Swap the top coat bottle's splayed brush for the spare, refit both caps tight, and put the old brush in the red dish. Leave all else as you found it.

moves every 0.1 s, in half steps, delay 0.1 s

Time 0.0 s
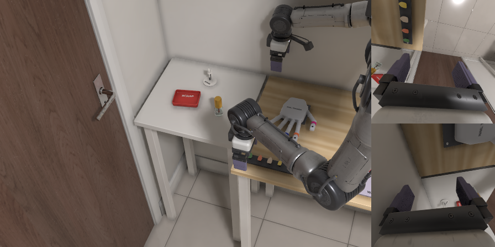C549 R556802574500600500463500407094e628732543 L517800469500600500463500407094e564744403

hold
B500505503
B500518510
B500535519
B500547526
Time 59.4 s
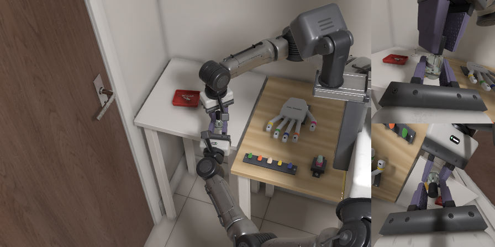C549 R498802512500600500412500452030e566766555 L499812515521479596598500479031e520813396

R500500500500388500500
R500500500500388500500
R500500500500388500500e500486504
R500498500500388500500
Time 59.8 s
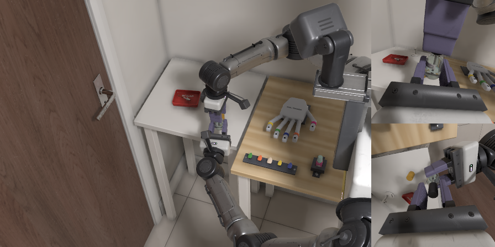C549 R498802512500600500474500404030e566765555 L499812515521479596598500479031e520813396

R500498500500388500500
R500500500500388500500
R500500500500388500500
R500500500500388500500
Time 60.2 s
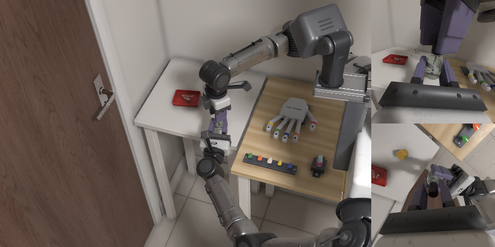C549 R498802512500600500551500414030e566763556 L499812515521479596598500479031e520813396

R500500500500388500500
R500500500500388500500e497488501
R500498500500388500500
R500498500500388500500
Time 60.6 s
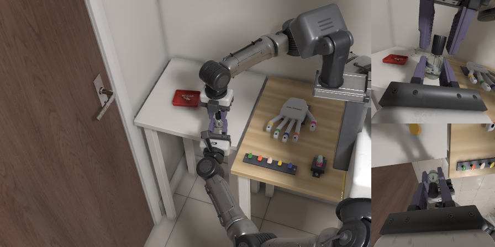C549 R498802512500600500597500477030e566761556 L499812515521479596598500479031e520813396

R500500500500388500500
R500500500500388500500
R500500500500396500500e499488502
R499500502500434500500
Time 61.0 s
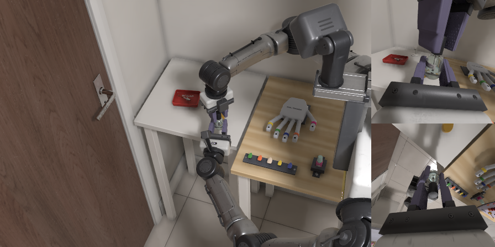C549 R498802512500600500584500555030e566760557 L499812515521479596598500479031e520813396

R499500502500474500500
hold
R500500500500500500470
hold
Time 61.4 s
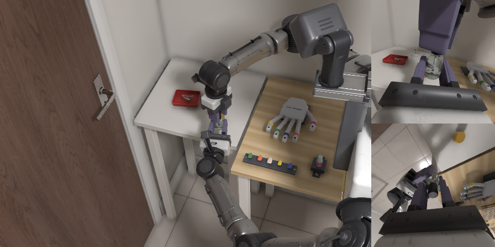C549 R498802512500600500564500577030e566759557 L499812515521479596598500479031e520813396

R500500500
hold
hold
hold
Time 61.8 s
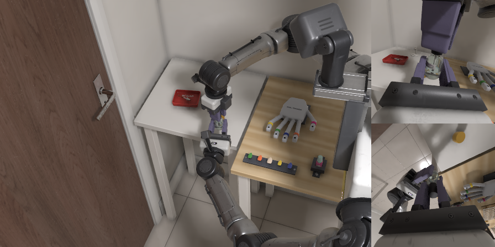C549 R498802512500600500564500577019e566759557 L499812515521479596598500479031e520813396

hold
hold
R500500500500528500500
R500500500500558500500
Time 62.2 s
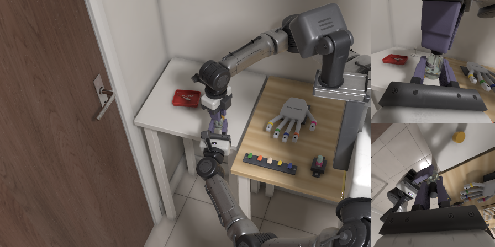C549 R498802512500600500564500577019e566759557 L499812515521479596598500479031e520813396

R500500500500582500500
R500500500500598500500
R500500500500606500500
R500500500500606500500
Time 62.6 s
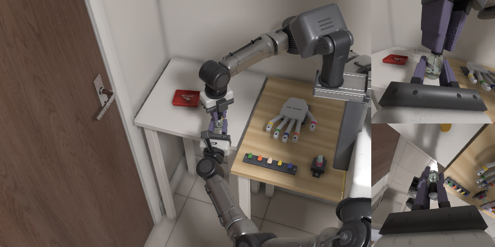C549 R498802512500600500594500533019e566760557 L499812515521479596598500479031e520813396

R500500500500606500500e500502500
R498500499500608500500
R498500499500608500500
R498500499500608500500
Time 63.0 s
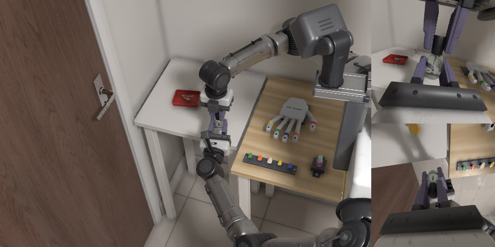C549 R498802512500600500591500458019e566761556 L499812515521479596598500479031e520813396

R500500500500608500500
R500500500502606501500
R500500500502606501500e502502501
R498500499500608500500
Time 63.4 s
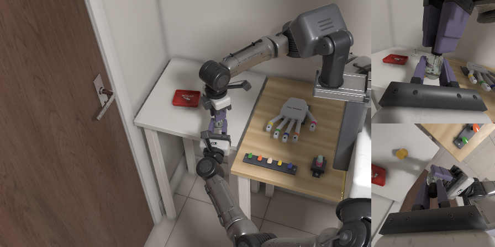C549 R498802512500600500536500407019e566764556 L498812515521479596598500479031e520813396

R497500501500608500500
R497500501500608500500
R500500500502608501500
R500500500502606501500
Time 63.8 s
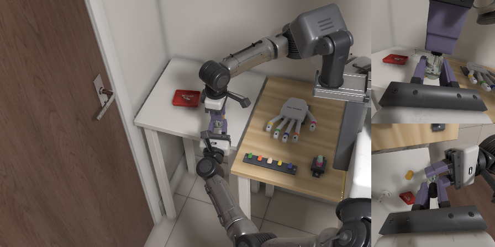C549 R498802512500600500460500408019e566765556 L498812515520479596598499479031e520813396

R499500502500606500500
R499500502500606500500e499506497
R499500502500608500500
R499500502502608501500
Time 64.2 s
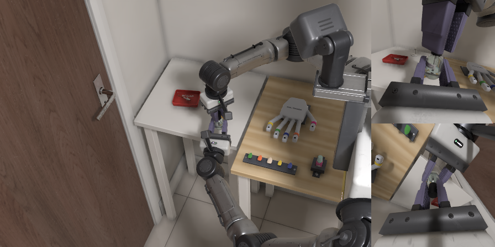C549 R498802512500600500408500461019e566767555 L499812515521480596598500479031e520813396

R499500502500608500500
R500500500500604500500e499506497
R497500501500588500500
R498500499500566500500
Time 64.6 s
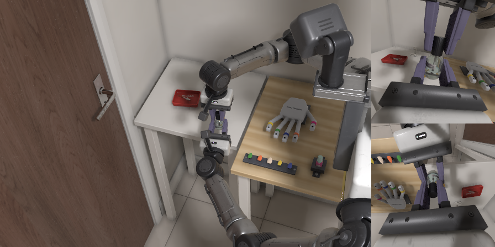C549 R498802512500600500406500534019e566769554 L499812515522480595597500478031e520813396

R500500500500538500500
hold
hold
hold
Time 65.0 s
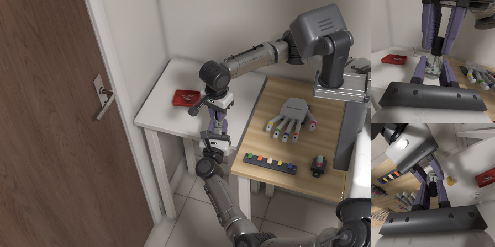C549 R498802512500600500420500560019e566770554 L499812515522479595597500477031e520813396

R498500499500504500510
hold
hold
hold
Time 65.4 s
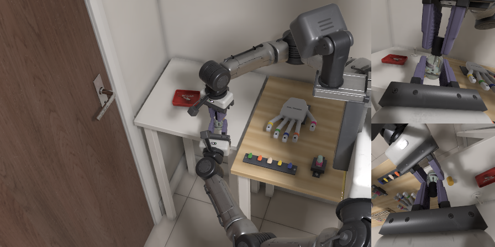C549 R498802512500600500421500561019e566770554 L499812515522479595597500478031e520813396

hold
hold
R500488500500500500520
R500466500
